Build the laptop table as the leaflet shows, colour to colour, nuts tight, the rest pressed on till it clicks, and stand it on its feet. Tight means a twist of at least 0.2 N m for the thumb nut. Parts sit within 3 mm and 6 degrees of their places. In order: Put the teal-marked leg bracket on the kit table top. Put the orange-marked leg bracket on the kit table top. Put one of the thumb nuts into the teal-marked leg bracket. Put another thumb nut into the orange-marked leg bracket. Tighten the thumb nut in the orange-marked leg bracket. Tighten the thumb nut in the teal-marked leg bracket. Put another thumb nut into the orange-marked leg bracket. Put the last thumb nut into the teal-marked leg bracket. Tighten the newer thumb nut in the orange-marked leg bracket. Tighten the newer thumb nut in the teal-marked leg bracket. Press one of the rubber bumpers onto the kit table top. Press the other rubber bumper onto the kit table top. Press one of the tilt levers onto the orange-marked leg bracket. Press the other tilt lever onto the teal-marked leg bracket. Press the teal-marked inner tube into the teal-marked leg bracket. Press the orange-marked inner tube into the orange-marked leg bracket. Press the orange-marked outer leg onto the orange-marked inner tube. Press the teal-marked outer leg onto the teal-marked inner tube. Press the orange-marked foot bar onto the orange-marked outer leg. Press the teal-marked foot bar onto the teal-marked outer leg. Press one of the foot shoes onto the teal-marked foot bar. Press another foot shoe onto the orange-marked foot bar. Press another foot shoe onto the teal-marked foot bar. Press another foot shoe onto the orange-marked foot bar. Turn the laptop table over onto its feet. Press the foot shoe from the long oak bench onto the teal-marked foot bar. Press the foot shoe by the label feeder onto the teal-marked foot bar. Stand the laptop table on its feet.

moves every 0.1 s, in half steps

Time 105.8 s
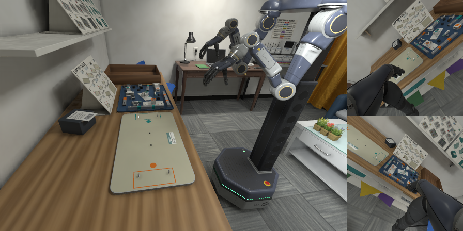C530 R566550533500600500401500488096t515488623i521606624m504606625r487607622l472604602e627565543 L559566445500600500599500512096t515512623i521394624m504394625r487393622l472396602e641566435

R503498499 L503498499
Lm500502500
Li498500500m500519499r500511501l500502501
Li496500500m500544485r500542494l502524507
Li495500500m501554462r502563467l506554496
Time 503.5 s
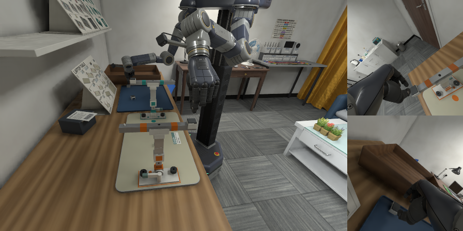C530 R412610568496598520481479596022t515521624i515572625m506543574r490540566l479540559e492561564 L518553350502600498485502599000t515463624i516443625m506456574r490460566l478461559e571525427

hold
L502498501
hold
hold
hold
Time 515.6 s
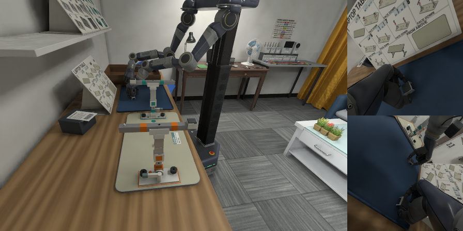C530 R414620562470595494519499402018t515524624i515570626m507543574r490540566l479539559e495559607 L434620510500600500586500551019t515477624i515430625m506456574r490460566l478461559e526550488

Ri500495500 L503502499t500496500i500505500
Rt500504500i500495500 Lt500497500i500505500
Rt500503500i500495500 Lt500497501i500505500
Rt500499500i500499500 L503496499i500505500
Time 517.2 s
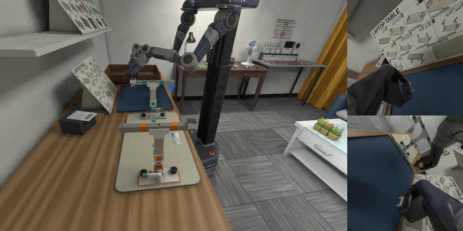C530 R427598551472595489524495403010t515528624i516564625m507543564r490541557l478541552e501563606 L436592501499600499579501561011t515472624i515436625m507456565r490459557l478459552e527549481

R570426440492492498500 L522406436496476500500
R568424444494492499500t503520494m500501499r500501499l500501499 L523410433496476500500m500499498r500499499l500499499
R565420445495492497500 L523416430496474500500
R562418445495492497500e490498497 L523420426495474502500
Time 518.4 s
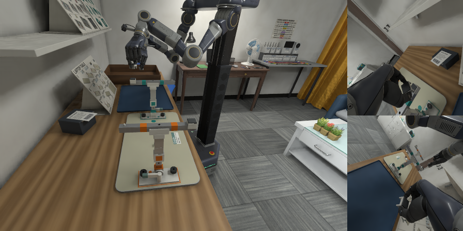C530 R448572532475595480532488406011t515528624i516564625m507544563r490542556l478542551e503564603 L453549446501599488525511596012t515472624i515436625m507455562r490457556l478458551e527538462

hold
L502498501
hold
hold
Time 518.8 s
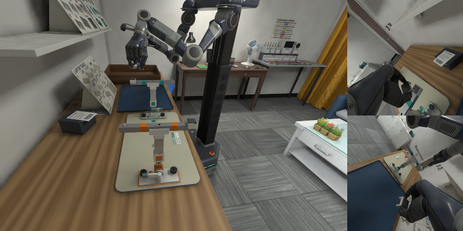C530 R448572532475595480532488406011t515528624i516564625m507544563r490542556l478542551e503564603 L454548446501599488524511596012t515472624i515436625m507455562r490457556l478458551e527537461

hold
B500502499
B499509496
B498519492
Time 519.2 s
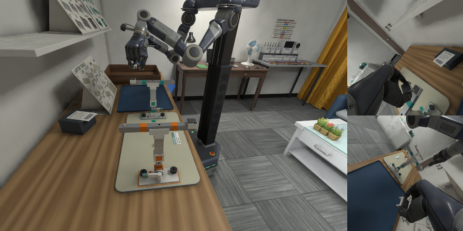C530 R448573532475595480531488406011t515528624i516564625m507544563r490542556l478542551e504564602 L453548445501599488525512596012t515472624i515436625m507455562r490457556l478458551e527537460

B497529488
B496537485
B495545482
B495551478
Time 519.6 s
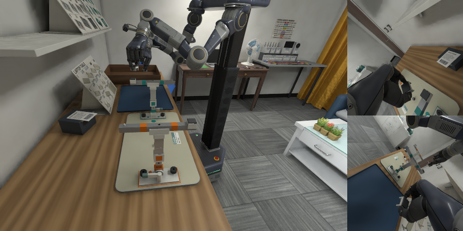C530 R457572522474595481526488404011t515528624i516564625m507544563r490542556l478542551e515564591 L457548435500599488530511595012t515472624i515436625m507455562r490457556l478458551e531537448

B495556476
Rt504521493i502481493m500501500r499501500 B495560475
B494563474
B494563473
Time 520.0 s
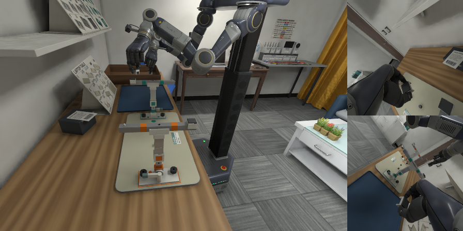C530 R467573507473595483518488402011t517528624i515564625m507545563r490543556l478542551e531564572 L461548421500599488537511592012t515472624i515436625m507455562r490457556l478458551e536537428

B495562474
B495560475
Rt500520494 B495556476
B495551478
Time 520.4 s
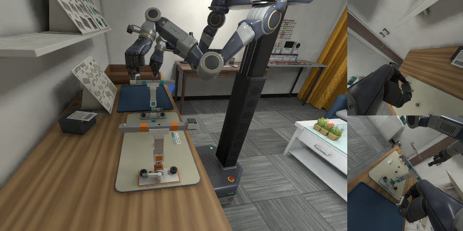C530 R477572491471595486511488401011t517528624i515564625m507545563r490543556l478542551e545564552 L464549406498599488544511589012t515472624i515436625m507455562r490457556l478458551e539537408

B495544481
B496536485
B497527489
B498518492
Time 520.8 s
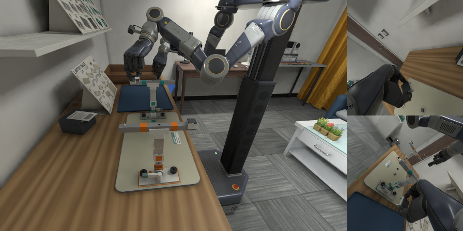C530 R481572483471595487507489401011t516528624i515564625m507545563r490543556l478542551e553564538 L465548398498599489548511587012t515472624i515436625m507455562r490457556l478458551e540537395

B499509496
hold
hold
hold
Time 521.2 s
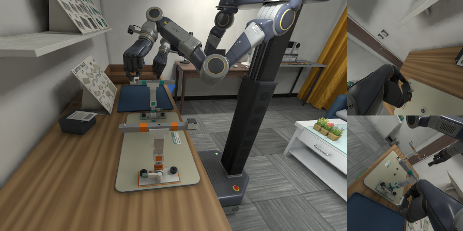C530 R482573482471595487506488401011t516528624i515564625m507545563r490543556l478542551e554564537 L465548398498599488549511587012t515472624i515436625m507455562r490457556l478458551e540537393

hold
hold
R524466465497496501500 L507494447499484502500
R545434436496494500500 L508488399495466504500
